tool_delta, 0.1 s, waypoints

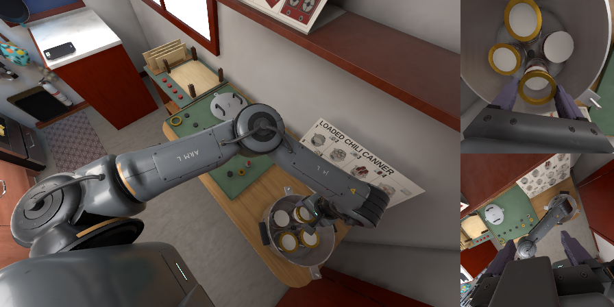R 220 43 126, 5 98 19, 41 15 -90, 94. L 298 637 66, 0 100 -1, -53 0 84, 71. Base. Head 47 63. Camera 789, 0 89 45, 100 0 0

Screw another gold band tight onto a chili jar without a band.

R500500500500500499500 L498497514500500497490 B500500500 E497500
